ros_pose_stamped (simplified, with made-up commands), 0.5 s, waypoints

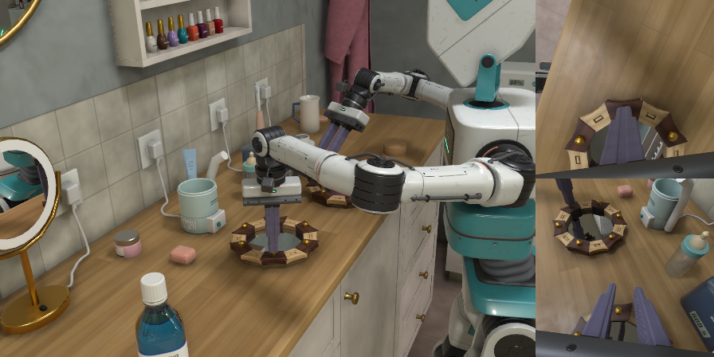R 466 -130 135, 46 46 -76, 71 -70 1, 29. L 535 222 56, 2 0 -100, 96 27 2, 0. Base. Camera 277 1338 715, 21 -90 -39, -98 -21 -5
right_pose: {position: {x: 0.4661, y: -0.1304, z: 0.1349}, orientation: {x: -0.866, y: -0.364, z: -0.318, w: 0.130}}
right_gripper: {position: 0.0286}
left_pose: {position: {x: 0.5351, y: 0.2217, z: 0.0557}, orientation: {x: 0.604, y: 0.797, z: 0.004, w: 0.010}}
left_gripper: {position: 0.0000}
base: {forward: 0.0000, left: 0.0000, turn_left: 0.000}

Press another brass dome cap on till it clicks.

right_pose: {position: {x: 0.4697, y: -0.1296, z: 0.1333}, orientation: {x: -0.868, y: -0.361, z: -0.315, w: 0.132}}
left_pose: {position: {x: 0.5513, y: 0.2157, z: 0.0692}, orientation: {x: 0.605, y: 0.796, z: 0.000, w: 0.001}}
base: {forward: 0.0001, left: -0.0001, turn_left: 0.000}
